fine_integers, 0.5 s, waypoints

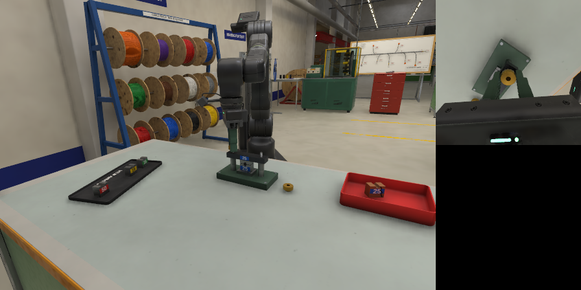R 526 -206 1021, 0 0 -100, -100 0 0, 27. Base. Camera 1241 -298 1257, -95 6 -30, 8 100 -5
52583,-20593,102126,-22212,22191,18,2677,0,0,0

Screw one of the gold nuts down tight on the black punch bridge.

52544,-20596,102015,-5878,30846,8,24,38,41,0
